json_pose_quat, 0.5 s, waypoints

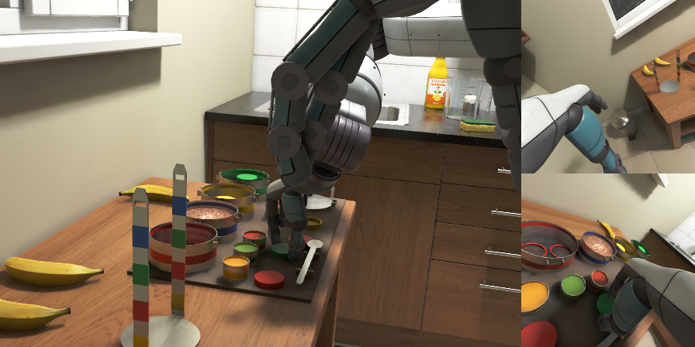R 605 -169 30, 0 0 -100, 54 -84 0, 26, tips 21 26 153, 22 91 155, 9 54 82. L 502 499 364, 0 0 -100, -100 0 0, 119, tips 22 14 152, 30 -130 154, 6 -130 154. Base. Camera 564 862 447, 9 -96 -26, -99 -10 5
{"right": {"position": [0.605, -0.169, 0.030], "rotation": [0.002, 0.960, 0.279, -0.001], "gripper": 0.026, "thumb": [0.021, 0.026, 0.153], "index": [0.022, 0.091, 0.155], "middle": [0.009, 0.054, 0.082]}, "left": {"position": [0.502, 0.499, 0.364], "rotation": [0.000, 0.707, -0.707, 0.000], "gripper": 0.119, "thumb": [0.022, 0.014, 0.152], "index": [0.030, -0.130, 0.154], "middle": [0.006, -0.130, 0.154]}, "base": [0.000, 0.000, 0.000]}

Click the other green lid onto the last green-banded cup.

{"right": {"position": [0.634, -0.146, 0.092], "rotation": [0.000, 0.937, 0.349, -0.003], "gripper": 0.012, "thumb": [0.022, 0.041, 0.150], "index": [0.024, 0.076, 0.152], "middle": [0.009, 0.056, 0.078]}}
